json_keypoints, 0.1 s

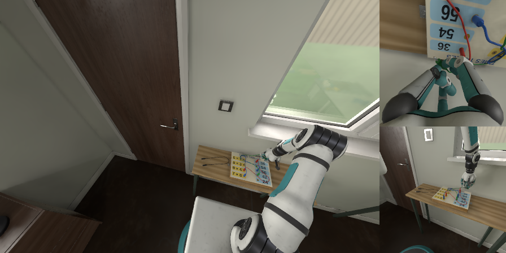R 638 -257 107, 21 0 -98, 69 70 15, 34, tips 0 28 100, 9 -2 143, 14 19 146, -14 19 146, -12 -2 144. Base. Camera 20 205 1016, 65 17 -74, 25 -97 0
{"arm": {"points": [612.8, -256.4, 224.4, 619.3, -276.0, 103.2, 657.1, -237.8, 111.1], "thumb": [0.0, 27.5, 99.8], "index": [9.0, -1.9, 143.4], "middle": [14.1, 19.3, 146.3], "ring": [-14.0, 19.5, 146.4], "little": [-11.5, -2.0, 143.8]}, "base": [0.0, 0.0, 0.000]}

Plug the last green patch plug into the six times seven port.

{"arm": {"points": [612.7, -279.6, 211.6, 621.3, -301.4, 90.8, 652.1, -257.5, 97.2], "thumb": [0.0, 27.5, 99.0], "index": [0.3, -1.3, 138.5], "middle": [14.1, 19.4, 146.2], "ring": [-14.0, 19.6, 146.3], "little": [-1.5, -1.0, 138.0]}}
